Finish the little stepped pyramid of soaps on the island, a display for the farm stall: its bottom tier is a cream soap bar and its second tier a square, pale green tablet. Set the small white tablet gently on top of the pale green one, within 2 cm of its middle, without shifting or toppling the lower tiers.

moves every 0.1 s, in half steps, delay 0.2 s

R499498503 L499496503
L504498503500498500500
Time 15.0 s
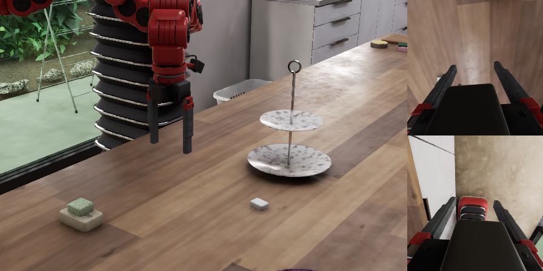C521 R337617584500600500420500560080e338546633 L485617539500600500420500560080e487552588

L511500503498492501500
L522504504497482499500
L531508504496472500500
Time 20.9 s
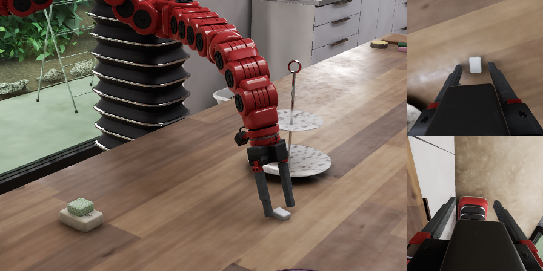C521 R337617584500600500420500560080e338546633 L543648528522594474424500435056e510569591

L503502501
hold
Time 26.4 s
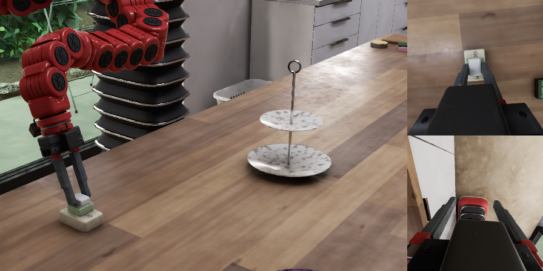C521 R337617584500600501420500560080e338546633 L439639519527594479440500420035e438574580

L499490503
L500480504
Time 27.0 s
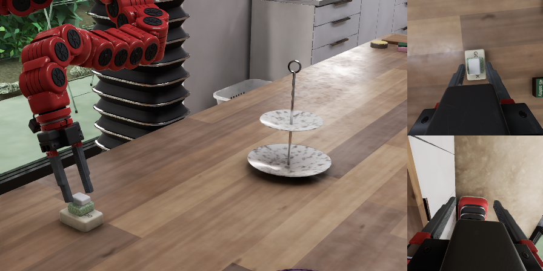C521 R337617584500600501420500560080e338546633 L439635519527594479440500420050e438573581

L500418504
L499422503
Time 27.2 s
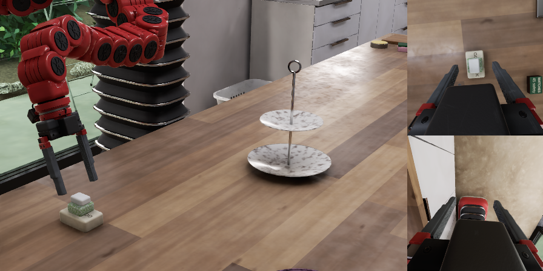C521 R337617584500600501420500560080e338546633 L439629519527594479440499420079e438570580

L500434504
L501450502
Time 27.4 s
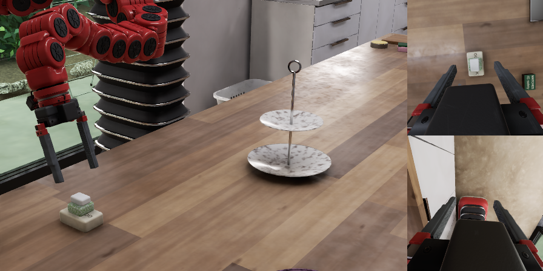C521 R337617584500600501420500560080e338546633 L439622519527594479440499420080e438566580

L500468504
hold
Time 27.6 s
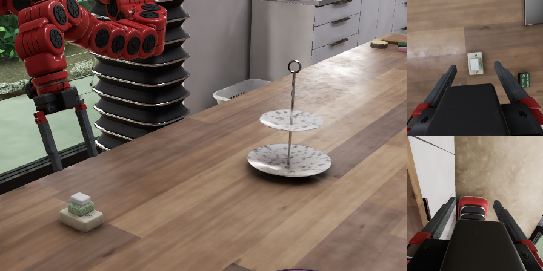C521 R337617584500600501420500560080e338546633 L439616519527594479440499420080e437563579

hold
L499496503
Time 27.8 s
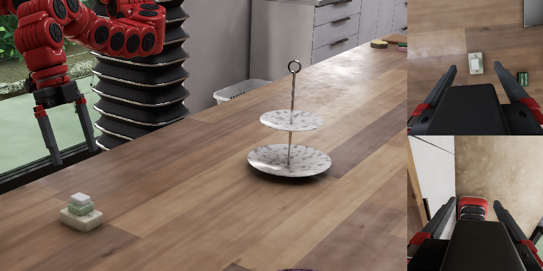C521 R337617584500600501420500560080e338546633 L439614519527594479440500420080e437561579

hold
hold
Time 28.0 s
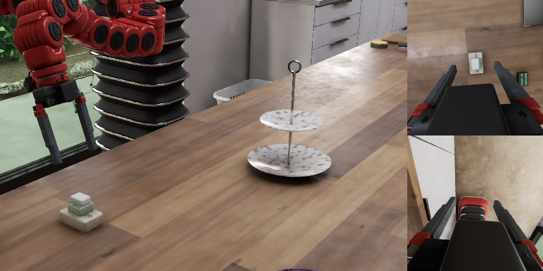C521 R337617584500600501420500560080e338546633 L439614519527594479440500420080e437561579

hold
hold
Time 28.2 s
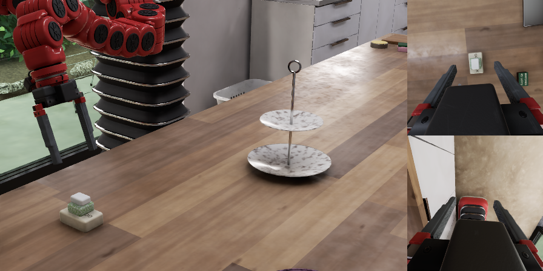C521 R337617584500600501420500560080e338546633 L439614519527594479440500420080e437561578

hold
hold
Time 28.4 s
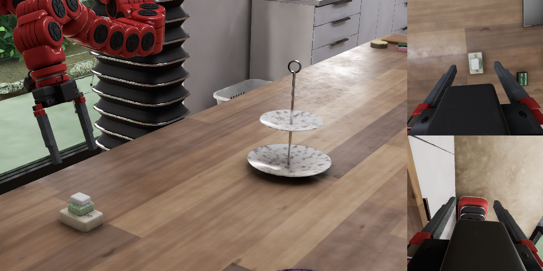C521 R337617584500600500420500560080e338546633 L439614519527594479440500420080e437561578

hold
hold
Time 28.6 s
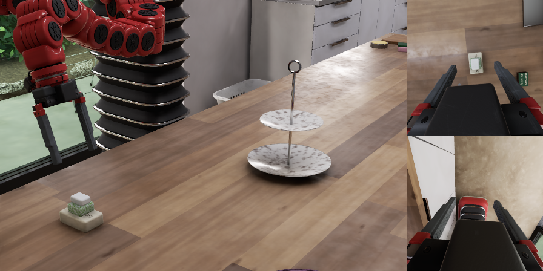C521 R337617584500600501420500560080e338546633 L439614519527594479440500420080e437561578

done
